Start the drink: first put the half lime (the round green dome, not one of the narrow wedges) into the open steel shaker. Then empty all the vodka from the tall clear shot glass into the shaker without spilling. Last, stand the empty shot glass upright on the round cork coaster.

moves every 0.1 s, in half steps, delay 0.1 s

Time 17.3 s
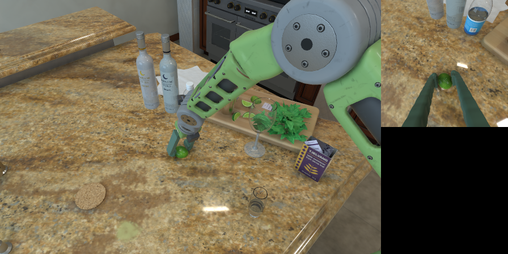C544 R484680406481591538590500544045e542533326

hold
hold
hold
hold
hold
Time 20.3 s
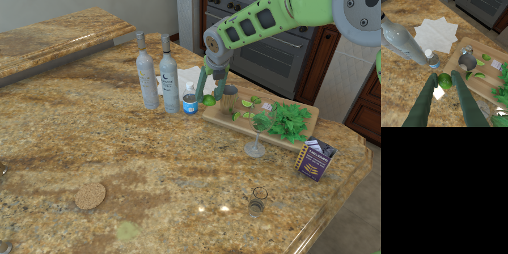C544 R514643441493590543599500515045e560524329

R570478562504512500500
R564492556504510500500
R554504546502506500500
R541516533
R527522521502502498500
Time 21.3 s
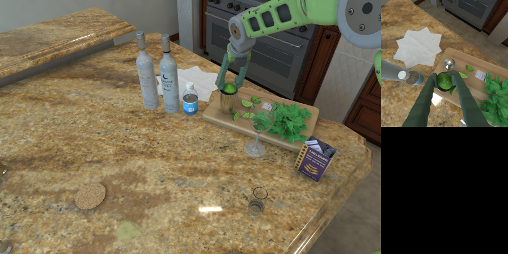C544 R534643458497589545600500506045e568530338

hold
hold
R500500500500500500517
hold
hold
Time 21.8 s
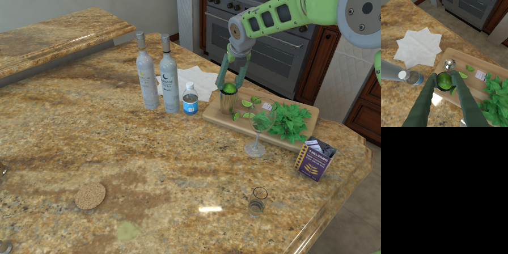C544 R534643458497589546600500506045e567530338

hold
hold
hold
hold
hold
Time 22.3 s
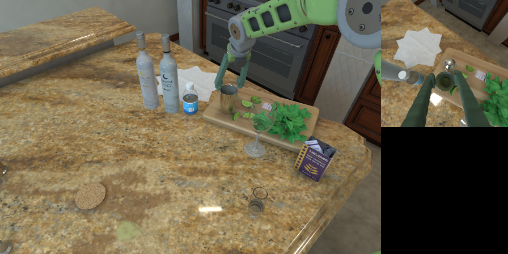C544 R534643458497589546600500506062e567530338

hold
hold
R496498488500502500500
R493496472500506500500
R489492454500514500500
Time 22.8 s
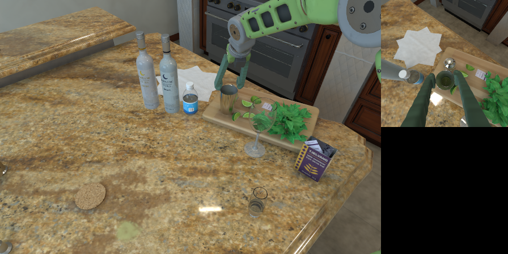C544 R533643456498589546600500505062e567529337

R484492442500522500500
R482496433500530500500
R480500427500534500506
R480504425502534498500
R479506423502536498500
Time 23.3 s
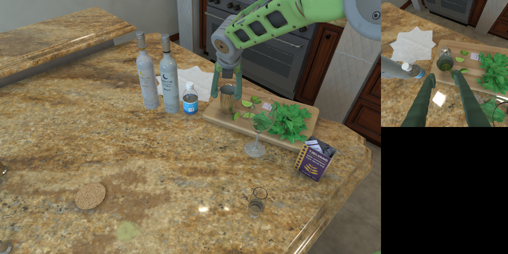C544 R528642438509588546598501480062e562521328

R479506417502536498500
R481508413504536498504
R483510409504536498500
R483512407504534496500
R485514404506532494500
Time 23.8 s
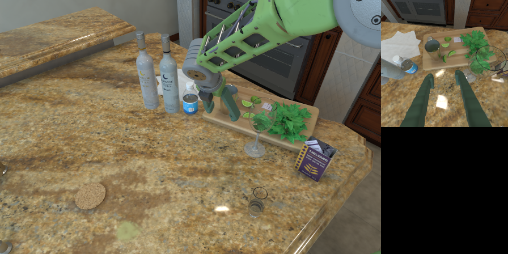C544 R523644414526586544586501449072e553518317

R489516400508532494508
R491516400508530494500
R493516400506528492500
R497516400506526490500
R499518400508524488500
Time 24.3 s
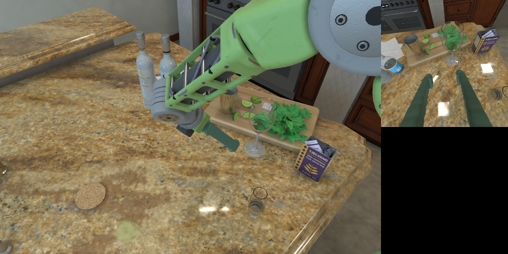C544 R520648386543580542569501427080e542518307

R503520400510520486500
R507520400510518486500
R511520402508516486500
R515520403507514484500
R521522405509512482500
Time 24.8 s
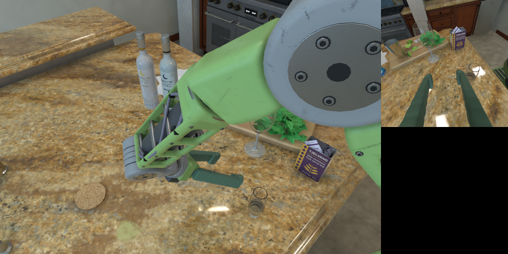C544 R522653358560568541556501417080e530523297

R525524407509508482500
R529524419509506482500
R534524435507506484500
R529522459504504488500
R519514479502502492500
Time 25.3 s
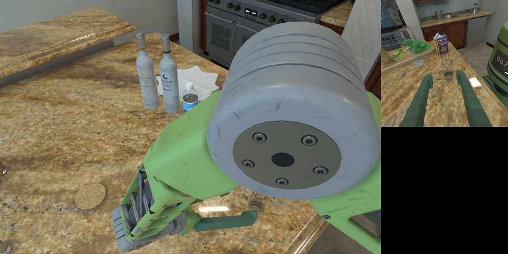C544 R530660337573553544551501414080e517532287

R510506492
hold
R500500500
hold
R500502502
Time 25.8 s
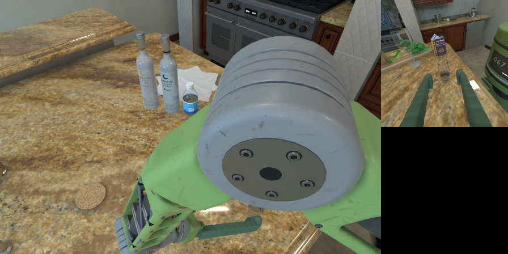C544 R532661335574551543551500414080e515534286

R510508506
R524516513
R539526523
R547534528
R545530527
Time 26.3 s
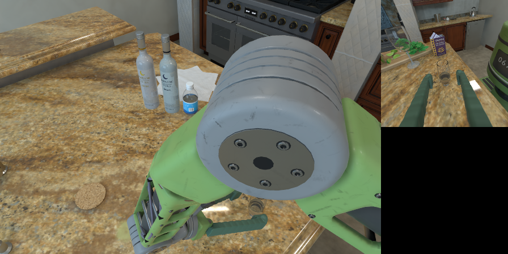C544 R538666339574551543550500414080e515535289

R537524521
R524516513
R514510508
hold
hold
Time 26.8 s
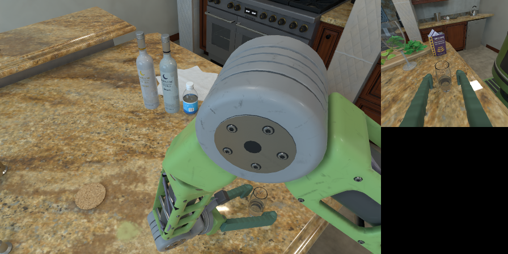C544 R546671343574551543550500414080e515538294

R500498500500500500460
R500500500500500500460
R500500500500500500460
hold
R500500500500500500465
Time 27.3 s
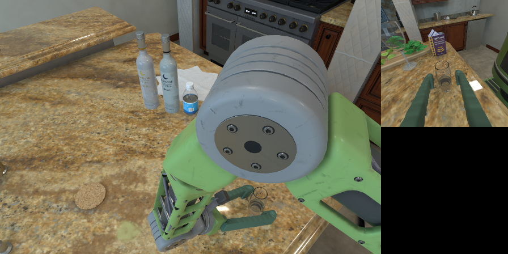C544 R545671343574551543551500414070e516538294

hold
hold
hold
hold
hold
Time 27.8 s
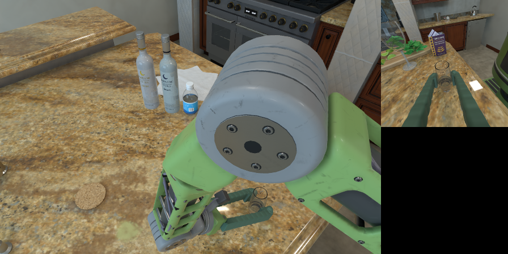C544 R545671343574551543551500414045e515538294

R500500500500500500492
hold
hold
R498494502
R496486508
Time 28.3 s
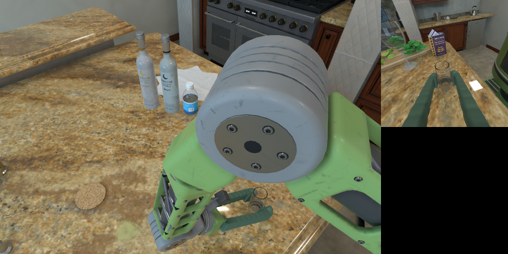C544 R545671343574551543551500414045e515538294

R493476524
R489468540
R482464561502500504500
R476464577502498508500
R475468589500494512500
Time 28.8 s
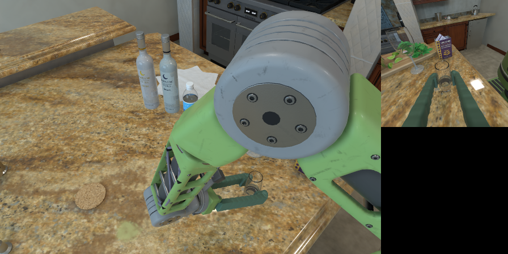C544 R542663354573553543550501413045e520534298

R473474593501492516500
R473478593501492520500
R471480595501490522500
R473484597501488522500
R471484597501486522500
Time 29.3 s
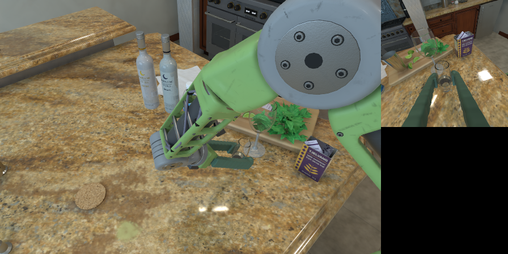C544 R535656380560565547555509417045e532527307

R471486595501484522500
R471486595499484522500
R471488597497482520500
R469490597497480520500
R469490597497480522500
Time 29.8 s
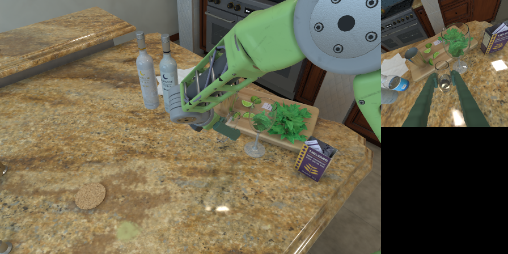C544 R527653407539576551563518425045e543523315

R469490597497478522500
R469492597495478522500
R469492595495476522500
R471492589495476520500
R475494581495478518500
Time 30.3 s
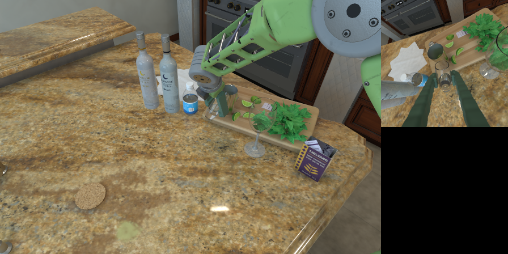C544 R519650434513585552572527437045e552524325

R480496563496482514500
R487498538498488510500
R493498516500494506500
R496500504
hold
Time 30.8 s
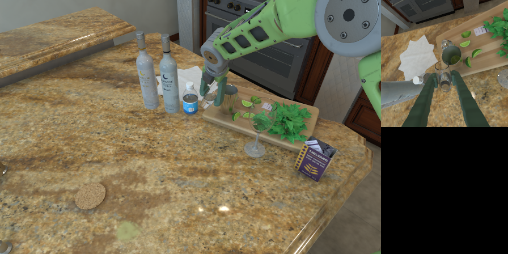C544 R515650446499587550576533444045e557529333

hold
hold
hold
hold
R500500498
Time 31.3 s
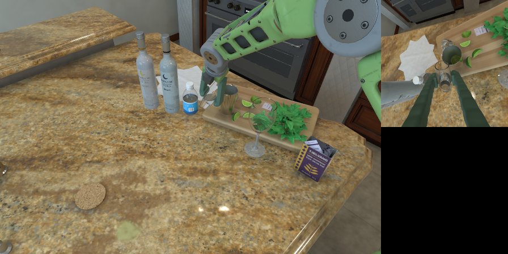C544 R515650446499587550577533444045e557529333

hold
hold
R500498498496500504500
R500498498494500510500
R502494500489500518500
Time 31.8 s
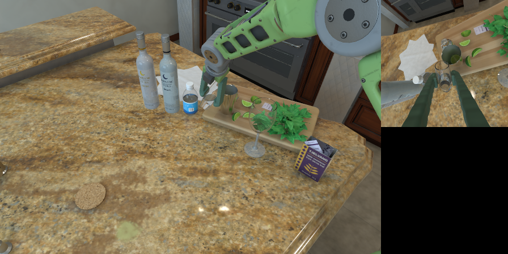C544 R515650446497588548576533444045e557529333

R500492500485500525500
R502490502483500529500
R502488502483500531500
R502488502483498533500
R502488502483498533500
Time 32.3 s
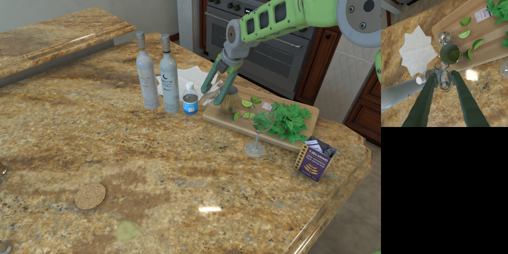C544 R516647446475590535566542438045e566528336

R500488500483500529500
R500488500485500527500
R500490500487500526500
R502490502487500524500
R502490500487500522500
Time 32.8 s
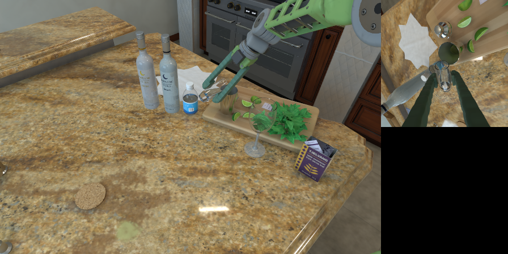C544 R516645446452585522554549431045e576532343

R500490500487500522500
R502490500487500522500
R502488502487500524500
R502488502489500524500
R502488502489500522500
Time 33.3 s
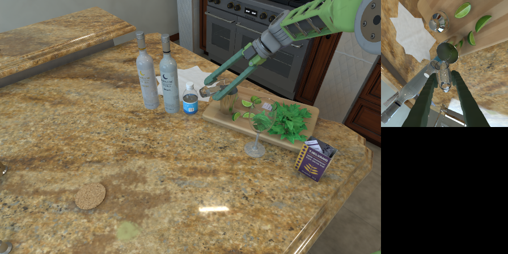C544 R516642447435575512543550425045e583539349

R502488500487500522500
R504486502485500525500
R506484504485500529500
R508484506485500529500
R508484504485500529500
